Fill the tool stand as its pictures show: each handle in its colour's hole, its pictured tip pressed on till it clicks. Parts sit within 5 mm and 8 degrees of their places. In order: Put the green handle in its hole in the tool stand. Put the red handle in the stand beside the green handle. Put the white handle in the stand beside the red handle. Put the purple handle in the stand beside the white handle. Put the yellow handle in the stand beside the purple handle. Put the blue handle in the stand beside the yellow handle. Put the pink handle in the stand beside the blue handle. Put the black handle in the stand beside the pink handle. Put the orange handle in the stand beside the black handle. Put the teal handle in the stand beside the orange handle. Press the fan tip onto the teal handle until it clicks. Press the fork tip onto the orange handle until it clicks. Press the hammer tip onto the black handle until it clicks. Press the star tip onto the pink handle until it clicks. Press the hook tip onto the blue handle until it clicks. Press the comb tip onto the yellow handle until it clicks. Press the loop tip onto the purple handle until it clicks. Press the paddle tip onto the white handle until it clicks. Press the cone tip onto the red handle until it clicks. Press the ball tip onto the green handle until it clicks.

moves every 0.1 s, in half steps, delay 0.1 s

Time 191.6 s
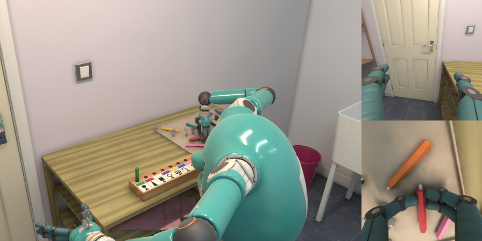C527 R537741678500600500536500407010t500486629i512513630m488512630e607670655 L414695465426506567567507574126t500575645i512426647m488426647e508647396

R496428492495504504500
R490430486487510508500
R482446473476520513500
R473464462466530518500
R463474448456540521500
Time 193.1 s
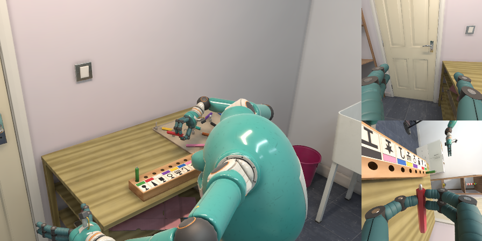C527 R499712624443529423459409496010t500486629i512512630m488512630e604697649 L414695465426506567567507574126t500575645i512426647m488426647e508647396

R432500399428512464500
R432502399439508455500
R432502399448506449500e434528515
R434502403456504447500e425514523
R438502408462504446500
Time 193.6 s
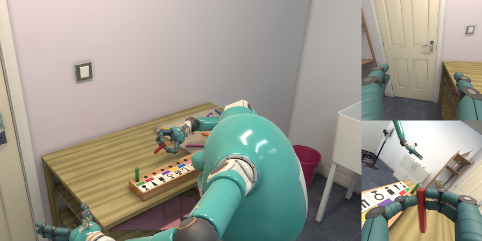C527 R480711597440503420431446549010t500486629i512512630m488512630e587705653 L414695465426505567567507574126t500575645i512426647m488426647e508647396

R447504422467504450500
R457504436471504458500
R467508450477502467500e443506509
R475512463482500473500e456510501
R484514477488500482500e474508499
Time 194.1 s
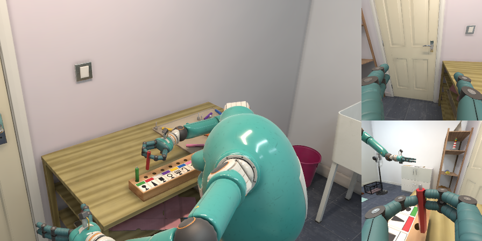C527 R467712578440504420420492559010t500486629i512512630m488512630e569705657 L414695465426506567567507574126t500575645i512426647m488426647e508647396

R494512488494502491500e487504498
R498510496498502496500
hold
hold
hold
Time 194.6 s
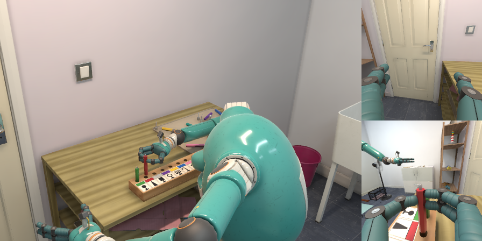C527 R466714576440504420420500560010t500486629i512512630m488512630e567706657 L414695465426506567567507574126t500575645i512426647m488426647e508647396

R501504498
R501506498502500501500
R500510497503500502500
R500512497
R500514500
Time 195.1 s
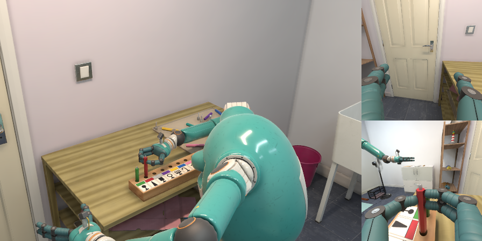C527 R466716576440505420420498560010t500486629i512512630m488512630e567707657 L414695465426506567567507574126t500575645i512426647m488426647e508647396

R500516500
R500520503
R499524504
R500526503
R499524502
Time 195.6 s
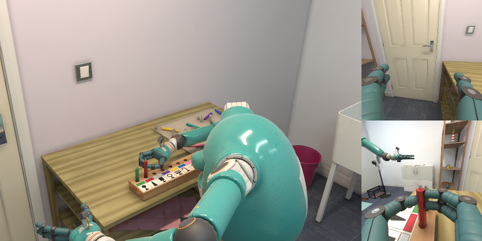C527 R466722576440505420420498560010t500486629i512512630m488512630e569711654 L414695465426506567567507574126t500575645i512426647m488426647e508647396

R499518502
R500512500
R500506500502500501500
hold
hold
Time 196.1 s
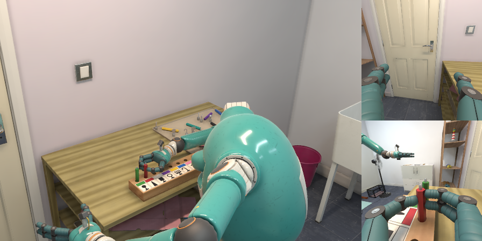C527 R466725576440505420420497560010t500486629i512512630m488512630e569713652 L414695465426506567567507574126t500575645i512426647m488426647e508647396

Rt500510495i500491496m500491496
Rt500503498i500497499m500497499
Rt500499500i500501500m500501500
Rt500498499i500502500m500502500
Rt500497499i500503500m500504500
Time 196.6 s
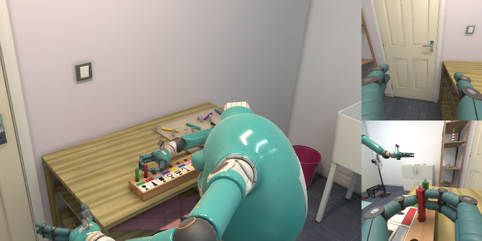C527 R466725576440505420420497560013t500483629i512514630m488514630e569713652 L414695465426506567567507574126t500575645i512426647m488426647e508647396

Rt500496500i500504500m500504500
Rt500495500i500506500m500506500
Rm500505500
hold
hold
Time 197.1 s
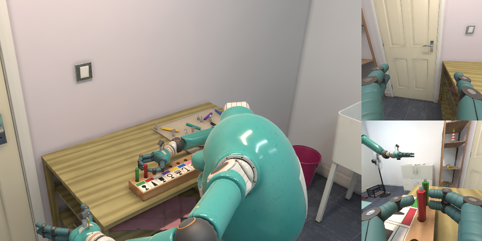C527 R466725576440505420420497560025t500478629i512520630m488520630e569713652 L414695465426506567567507574126t500575645i512426647m488426647e508647396

hold
hold
hold
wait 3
R507488507
R513476516
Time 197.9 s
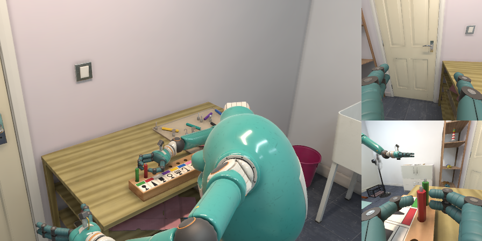C527 R466724577440505420420497560026t500478629i512520630m488521630e570712653 L414695465426506567567507574126t500575645i512426647m488426647e508647396

R518466523
R522462528500500497500
R524472529499500494500
R524486529500500490500
R528494534499500484500e534466511
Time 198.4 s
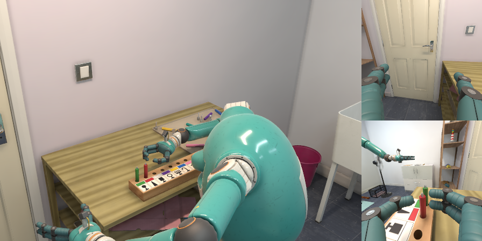C527 R472716584440508420420501560026t500478629i512520630m488521630e577703657 L414695465426506567567507574126t500575645i512426647m488426647e508647396

R535496541499500480500e541458511
R545500551501502474500e553452508
R552500561502504470500
R561498570502506465500e567430503
R568498577500506461500e568426497
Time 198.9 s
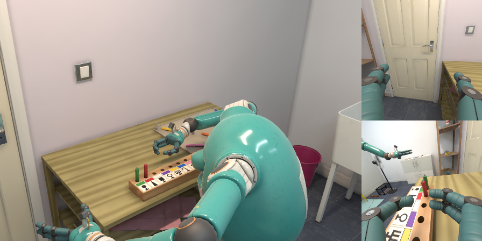C527 R485716600441524423425520563026t500478629i512520630m488521630e592688659 L414695465426506567567507574126t500575645i512426647m488426647e508647396

R576500590501510457500e570414490 Le500502500
R581498598503512453500e569420482
R584498600503514453500e568442472
R583498602503518453500e564476464
R584498603506520453500e554490465
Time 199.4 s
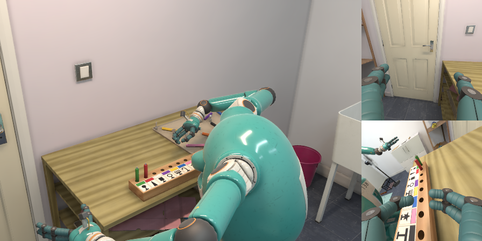C527 R508715626448549431448547572026t500478629i512520630m488521630e610671653 L414695465426505567567507574126t500575645i512426647m488426647e508647396

R586502604506522453500e542500468
R585504606507524456500e534504472
R585506606508526457500e525504478
R585510606510528458500e515502486
R585514606510530458500e509504491
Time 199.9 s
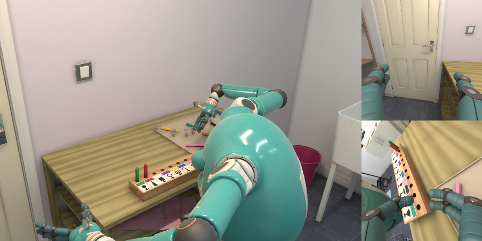C527 R532717654459573446489555583026t500478629i512520630m488521630e619671646 L414695465426506567567507574126t500575645i512426647m488426647e508647396

R586516604511532459500e506494495
R584518603514532463500e504492498
R584518603514534463500e499494502
R585520606514534466500
R585522606516536467500
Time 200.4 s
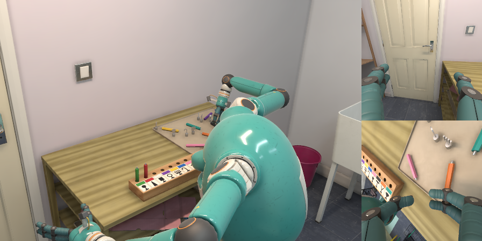C527 R556721682473590465533543584026t500478629i512520630m488521630e619668646 L414696465426506567567507574126t500575645i512426647m488426647e508647396

R584522603517536468500e491488509
R584522600521536470500e488506511
R579522597520536475500e486500512
R570522588518534478500
R564522576518530481500
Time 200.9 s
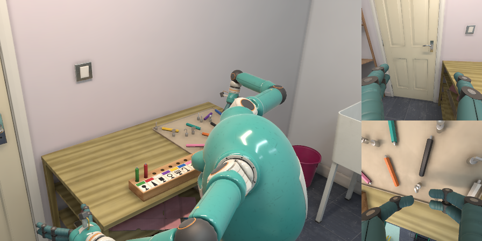C527 R578726709489598486567518572026t500478629i512520630m488521630e616666649 L414695465426505567567507574126t500575645i512426647m488426647e508647396

R555524565516524484500
R546520556514520488500
R535516544511516491500
R528514534510514492500
R520508524506510495500
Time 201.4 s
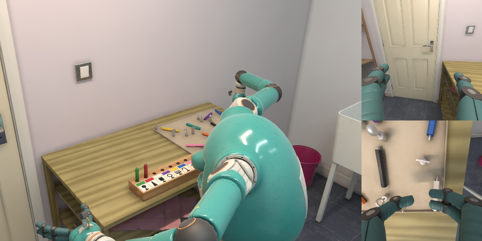C527 R590731722498600498581502559026t500478629i512520630m488521630e612666652 L414695465426506567567507574126t500575645i512426647m488426647e508647396

R512504514505506496500
hold
R502502501
hold
hold
R503502502
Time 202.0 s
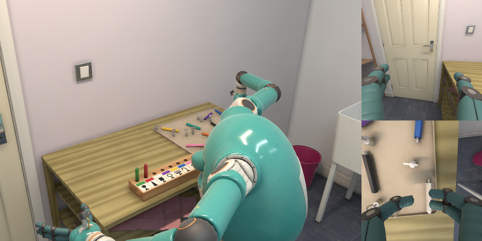C527 R592731724500600500582500557026t500478629i512520630m488521630e612666653 L414695465426506567567507574126t500575645i512426647m488426647e508647396

R511504505
R515514506
R517524507
R515534506
R509538504
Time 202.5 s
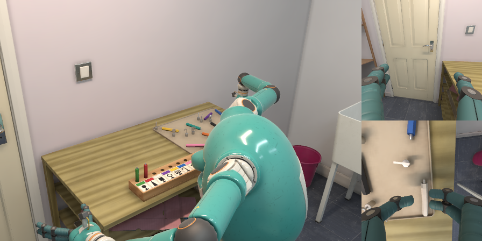C527 R595736726500600500582500557026t500478629i512520630m488521630e611669653 L414695465426506567567507574126t500575645i512426647m488426647e508647396

R504536501
R500530500
R500522500
R498512499
R495508497
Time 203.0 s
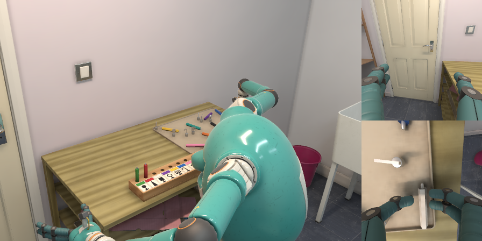C527 R596743726500600500582500557026t500478629i512520630m488521630e610673653 L414695465426506567567507574126t500575645i512426647m488426647e508647396

R490506493
R489506492t500500501i500501501
R490506490
R490506490m500501501
R489506492
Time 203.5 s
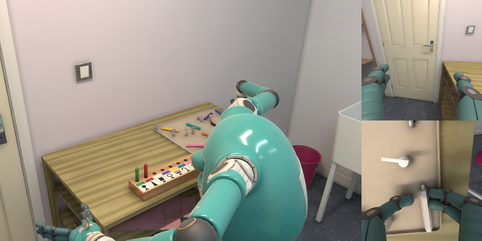C527 R593745724500600500582499557026t500477630i512521630m488521630e611674652 L414695465426506567567507574126t500575645i512426647m488426647e508647396

R493508495
R498510499
hold
hold
Rt500505500i500496501m500496500
Ri500495500m500495500
